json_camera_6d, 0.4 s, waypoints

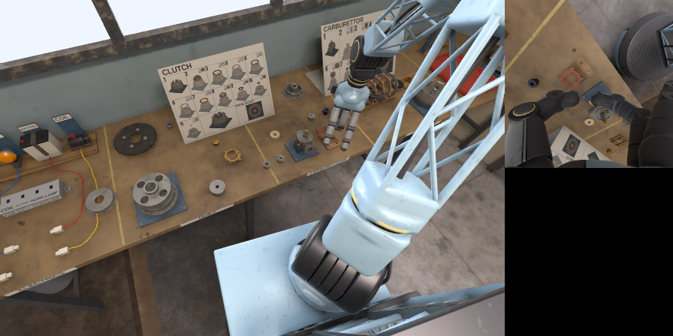R 318 -170 908, 0 53 85, -32 80 -50, 23, tips 0 -28 158, 30 125 157, 0 19 160, -30 125 157. Camera 834, 0 -53 -85
{"arm": {"position": [0.318, -0.170, 0.908], "rotation": [0.948, 0.274, -0.164, -0.319, 0.805, -0.501], "gripper": 0.023, "thumb": [0.000, -0.028, 0.158], "index": [0.030, 0.125, 0.157], "middle": [0.000, 0.019, 0.160], "ring": [-0.030, 0.125, 0.157]}}

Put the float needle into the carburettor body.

{"arm": {"position": [0.318, -0.168, 0.911], "rotation": [0.947, 0.276, -0.164, -0.321, 0.803, -0.502], "gripper": 0.018, "thumb": [0.000, -0.025, 0.158], "index": [0.030, 0.125, 0.157], "middle": [0.000, 0.017, 0.159], "ring": [-0.030, 0.125, 0.157]}}
